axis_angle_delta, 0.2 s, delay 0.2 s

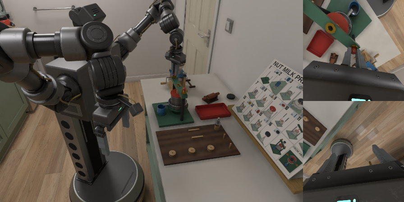R 423 -387 344, 0 0 -100, 0 -100 0, 110. L 413 290 231, 0 0 -100, -88 48 0, 15. Base. Camera 686 -755 768, -31 77 -56, 93 36 -2

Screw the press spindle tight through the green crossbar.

right position: 0.0 0.0 0.0
left position: 0.1 0.0 0.7; rotation: -0.10 0.87 -0.48 0.1; gripper: 2.7
base: 0.0 0.0 0.0
